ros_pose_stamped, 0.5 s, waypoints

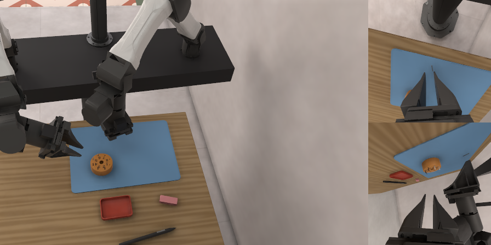R 448 -127 912, 19 87 -45, -89 35 31, 18. L 326 -37 841, 2 -3 -100, -27 96 -3, 20. Camera 1024 -131 1732, -58 28 -77, 28 95 14
right_pose: {position: {x: 0.4481, y: -0.1273, z: 0.9123}, orientation: {x: -0.411, y: 0.746, z: 0.395, w: 0.344}}
right_gripper: {position: 0.0185}
left_pose: {position: {x: 0.3260, y: -0.0368, z: 0.8413}, orientation: {x: -0.136, y: 0.991, z: -0.016, w: 0.006}}
left_gripper: {position: 0.0196}

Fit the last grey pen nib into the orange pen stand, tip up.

right_pose: {position: {x: 0.4598, y: -0.1091, z: 0.9132}, orientation: {x: -0.454, y: 0.671, z: 0.478, w: 0.340}}
left_pose: {position: {x: 0.3144, y: -0.0388, z: 0.8255}, orientation: {x: -0.172, y: 0.985, z: -0.015, w: -0.007}}
